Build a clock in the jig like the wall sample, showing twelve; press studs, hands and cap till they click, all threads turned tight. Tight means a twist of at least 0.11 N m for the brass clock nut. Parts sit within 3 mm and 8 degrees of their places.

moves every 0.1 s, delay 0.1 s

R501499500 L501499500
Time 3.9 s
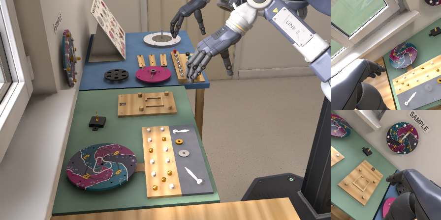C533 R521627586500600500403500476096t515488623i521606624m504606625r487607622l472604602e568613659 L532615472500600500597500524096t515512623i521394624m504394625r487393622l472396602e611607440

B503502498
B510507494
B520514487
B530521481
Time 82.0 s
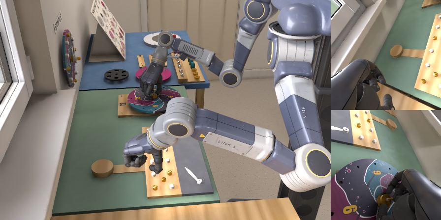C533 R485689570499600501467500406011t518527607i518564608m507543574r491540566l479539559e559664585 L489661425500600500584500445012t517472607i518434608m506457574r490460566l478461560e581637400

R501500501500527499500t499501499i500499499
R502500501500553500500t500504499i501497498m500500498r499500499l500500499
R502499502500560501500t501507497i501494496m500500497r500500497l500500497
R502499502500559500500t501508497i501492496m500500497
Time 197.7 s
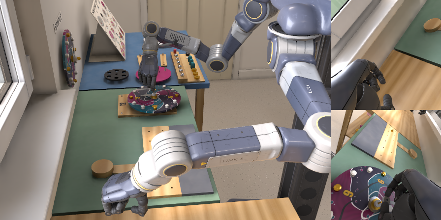C533 R485681569500600499496499400004t517533607i518559608m506545563r490542556l478542551e553657596 L481661388501600500595500468012t517472606i517434608m506457574r490460566l479461559e581611389

R501502500
hold
hold
R501500501500504500500t503516491i503485491r500501500
R502500501500508501500t504518490i504484490
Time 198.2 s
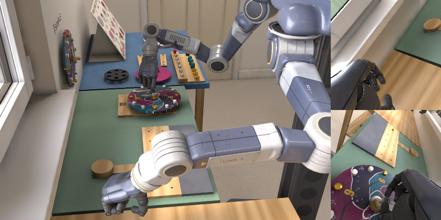C533 R485681569500600500495500400004t517533607i518559608m506545563r490542556l478542551e554658595 L481661388501600500595500468012t517472606i517434608m506457574r490460566l479461559e581611389

R502500501500510501500t504519489i504483489
R502500502500509501500
R502501502500506500500r500500499
R501502501
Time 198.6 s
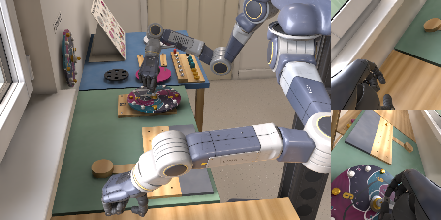C533 R486682569499600500482500402004t517533607i518559608m506545563r490543556l478542551e557660594 L481661388500600500595500468012t517472606i517434608m506457574r490460566l479461559e581611389

R501503501
R501503500
R501503500
R501503501
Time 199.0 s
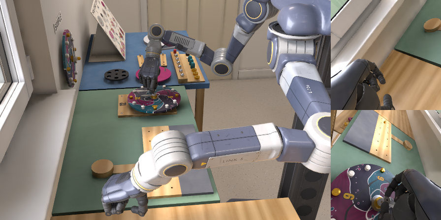C533 R486683569499600500481500402004t517533607i518559608m506545563r490543556l478542551e557660593 L481661388501600500595500468012t517472606i517434608m506457574r490460566l479461559e581611389

R501502501
hold
hold
R501502500500497500500
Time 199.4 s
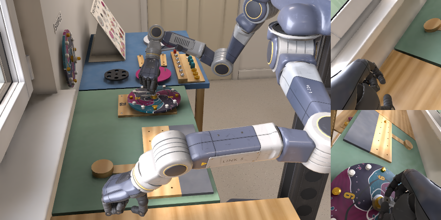C533 R486684569499600500481500402004t517533607i518559608m506545563r490543556l478542551e558660593 L481661388500600500595500468012t517472606i517434608m506457574r490460566l479461559e581611389

R501504500500495500500
R501504501
R501504501
R501506501
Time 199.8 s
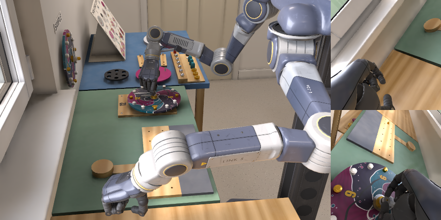C533 R486685569499600500486500401004t517533607i518559608m506545563r490543556l478542551e557660594 L481661388501600500595500468012t517472606i517434608m506457574r490460566l479461559e581611389

R501509501
R501513500
R501517500
R501517500500499499500
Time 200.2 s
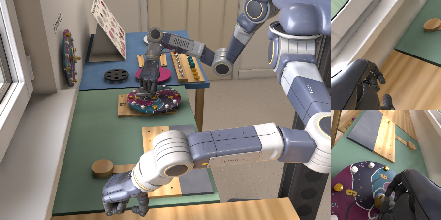C533 R486687569498600500485500401003t518534605i518559606m506545563r490543556l478542551e558660593 L482661388500600501595500468012t517472606i517434608m506457574r490460566l479461559e581611389

Rt502518492i503483492
R502510500
R502506500
R502502500
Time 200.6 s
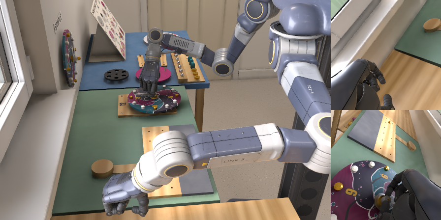C533 R485687569498600500486499401003t518534604i519559606m506545563r490543556l478542551e557660593 L482661388500600501595500468012t517472606i517434608m506457574r490460566l479461559e581612389

R502499500500500499500t501513494i502487494
R502499500t500505498i500495498
Rt500499499i500501499
Rt500498499i500502499
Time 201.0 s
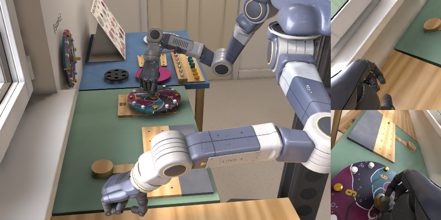C533 R486686569499600499486499401003t518534605i518559607m506545563r490543556l478542551e557661593 L481661388501600500595500468012t517472606i517434608m506457574r490460566l479461559e581612389

Rt500496499i500503499
Rt500496501i500504500
Rt499494501i499506501m500499505r500500503l500499504
Ri499505501m500498507r500499504l500499503
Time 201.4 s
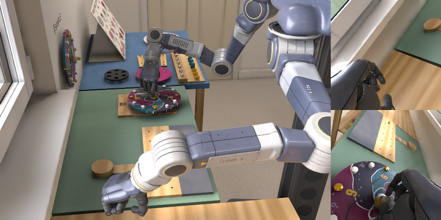C533 R486687569499600500486500401009t518529605i518563606m506545563r490543556l478542551e557661593 L481661388500600500595500468012t517472606i517434608m506457574r490460566l479461559e581611389

Ri499504501m500499509r500498507l501498506
Rt500500501m500500506r500499504l500500503
Rm500501504r500501504l500500503
Rr500500502l500500502
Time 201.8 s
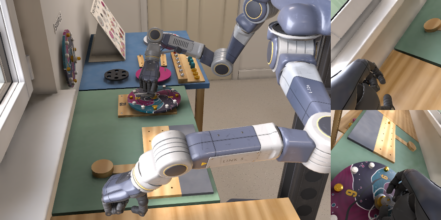C533 R486687569499600500486500401014t517526606i517568607m506543573r490541562l478540557e557660593 L481661388500600500595500468012t517472606i517434608m506457574r490460566l479461559e581611389

Rr500500502
Rm500500501
Rr500499501l501500501
R501499501r500499501
R501493501r500499501
R501487499l500499501
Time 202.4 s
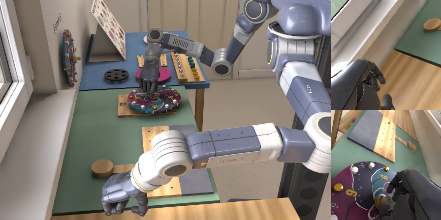C533 R486686569499600500486500401014t517526607i517568607m506544574r490540565l479540559e557660593 L481661388501600500595500468012t517472606i517434608m506457574r490460566l479461559e581611389

R502484491
R502484481500501500500t500503500i500497501e497499500
R503489466500502500500t500504499i500497500m500500499l500500499
R505495453500503500500t500502500m499500500l501500500
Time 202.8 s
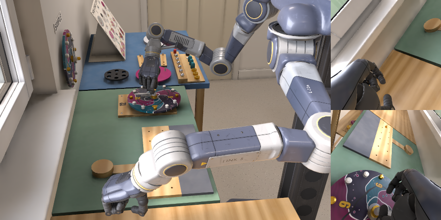C533 R487679561499600500485500401011t517528606i517566608m506544574r490540566l479539560e556660592 L481661388501600500595500468012t517472606i517434608m506457574r490460566l479461559e581611389

R506499446500503500500t500503498i500496498m500500499l500500499
R505500446500503500500t500500501i500499500m500500501l500500501
R505501447500503500500t500501499i500497499m500500499l500500499
R505501447499503500500t500499501i500501501m500500501l500500501
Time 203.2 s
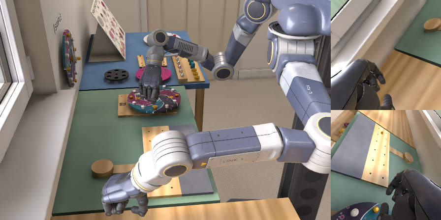C533 R489679537500600501480501402008t517530606i518564607m506543574r490540566l479539559e556662585 L481661388501600500595500468012t517472606i517434608m506457574r490460566l479461559e581611389

R505501447499503501500t500499500
R506502447499504501500
R506502446500504500500
R505502447500503500500
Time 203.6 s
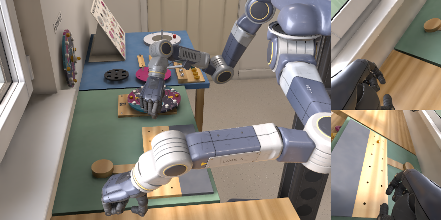C533 R492680513500600501475501403010t517529606i518565608m506543574r490540566l478539560e552662579 L481661388500600500595500468012t517472606i517434608m506457574r490460566l479461559e581611389

R505502447499503501500e483494487
R505503447499503501500
R505503448499503500500
R505504447500503500500
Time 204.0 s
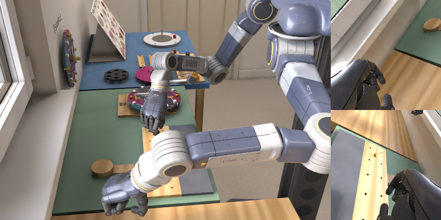C533 R495682490500600500471500404010t517529606i518565608m506543574r490540566l478539560e545659571 L481661388501600500595500468012t517472606i517434608m506457574r490460566l479461559e581611389

R504505447500503501500
R505505447499503501500
R505506448499503500500
R504508450499503500500
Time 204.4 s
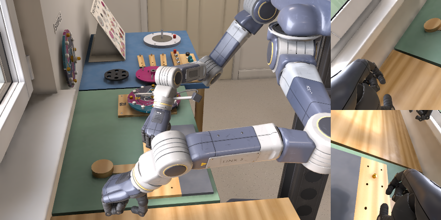C533 R498684466500600501467501406010t517529606i518565608m506543574r490540566l478539560e538654558 L481661388501600500595500468012t517472606i517434608m506457574r490460566l479461559e581611389

R503510458499503501500
R502512469
R501511484
R500510497500501500500
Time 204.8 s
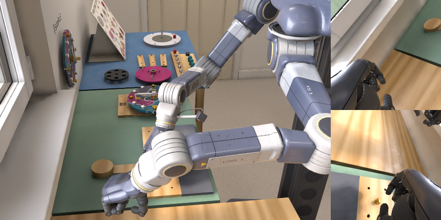C533 R499689452500600500464500407010t517529606i518565608m506543574r490540566l478539560e536650548 L481661388500600501595500468012t517472606i517434608m506457574r490460566l479461559e581611389

R500505502
hold
hold
R501500501
R501501501l501500499
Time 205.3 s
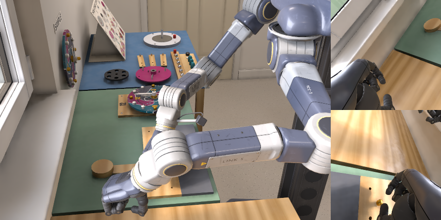C533 R499691452500600500464500407010t517529606i518565608m506543574r490540566l478539560e537650548 L481661388500600500595500468012t517472606i517434608m506457574r490460566l479461559e581611389

R502505502t500503499i500497499m500500499
R502509502499500501500t500501500i499500500m500501500
R502512502t500502499i500498499m500500499
R501512502t500499500i500500501m500500501
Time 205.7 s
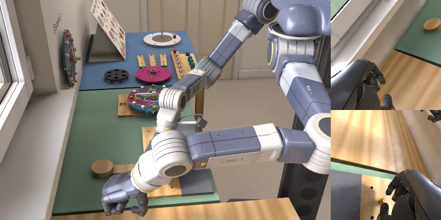C533 R499694452499600500464499407008t517531606i518564607m506544574r490540566l479539559e538652549 L481661388501600501595500468012t517472606i517434608m506457574r490460566l479461559e581611389

R501509501t500501500i500498500m500499500
R501506500t501503499i501496498m500500497r500500497l500500498
R501503501t500500501i500500499m500501500r500500501l500500501
Ri500501501m500500501r500500501l500500501
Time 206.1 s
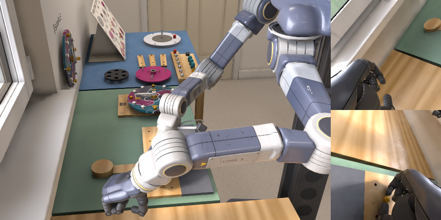C533 R499698452499600500464499407005t518532605i518561606m506543572r490540564l479539558e539652549 L481661388500600500595500468012t517472606i517434608m506457574r490460566l479461559e581611389

Rt500502501i500498502m500500502
R501501501t500503501
Rt500504501i500496501
Rt500503500i500495500
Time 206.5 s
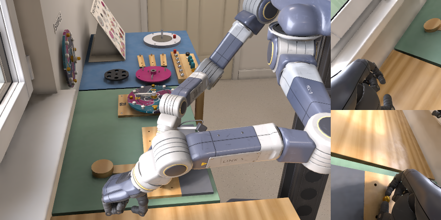C533 R499697452499600499464499407002t518534607i518560608m506543574r490540566l479539560e539652549 L481661388500600500595500468012t517472606i517434608m506457574r490460566l479461559e581611389

Rt500500499i500499499
Rt501502498i501497498m500500498r500500498l500501498
Rt501505497i501495497m500500497r500500497l501500497
Rm500500497l501500497
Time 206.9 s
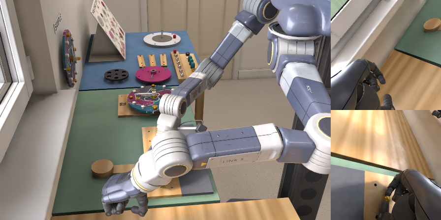C533 R499698452499600499464499407001t518535606i519559607m506543572r490540564l479539558e539652549 L481661388501600501595500468012t517472606i517434608m506457574r490460566l479461559e581611389

Rm500500497r500500497l501500497
Rm500500497r500500497
Rm500500497l500500498
Rm500500497r500500497l500500498
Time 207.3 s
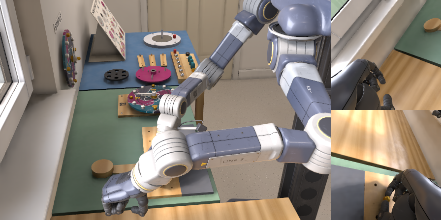C533 R499698452499600499464499407001t518535606i518559607m506543568r491540561l479539555e539652549 L481661388500600501595500468012t517472606i517434608m506457574r490460566l479461559e581611389

hold
Rt500506498i501493498m500500497r500501497l500501498
R502500502t501509496i502491496m500500497l500501498
R502498502r499501498
R501494501t501510495i502490495m500501498r499501499l500501499
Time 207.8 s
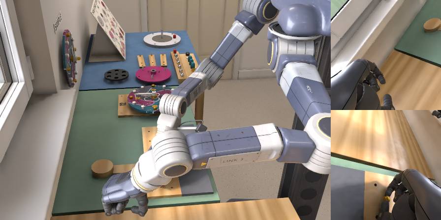C533 R499697452499600499464499407001t518535606i518559607m507544565r491541558l479540553e539652549 L481661388500600500595500468012t517472606i517434608m506457574r490460566l479461559e581611389

R500489503l500501499
R500483512500502500500m500501499r500502499
R499479524500505500500l500501499
R498480538500509500500e506510525
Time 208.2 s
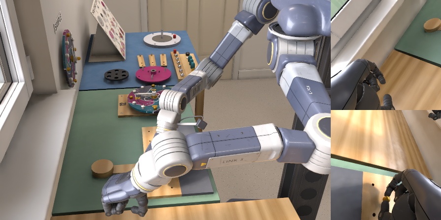C533 R499692455499600500462499408001t517535606i519558607m507545563r490542556l478541551e539654552 L481661388501600501595500468012t517472606i517434608m506457574r490460566l479461559e581611389

R497483548500512500500
R497487553500512499500
R497489554500512499500
R497491554501513500500
